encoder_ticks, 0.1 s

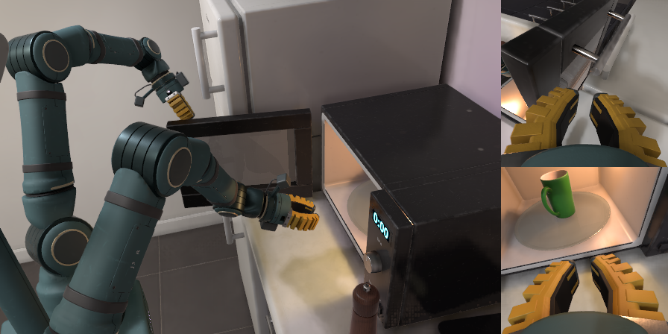R joints -50 56 -10 103 -104 56 -41, 591 123 136, 88 -22 -41, -24 -97 0, 16. L joints 25 6 -25 94 24 73 -68, 407 496 274, 35 -43 -83, 24 90 -37, 16. Torso joints 135. Camera 252 -584 803, 23 80 -55, 94 -34 -9
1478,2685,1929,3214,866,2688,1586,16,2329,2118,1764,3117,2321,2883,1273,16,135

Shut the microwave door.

1458,2667,1904,3288,800,2732,1672,56,2329,2117,1764,3117,2321,2883,1273,14,135
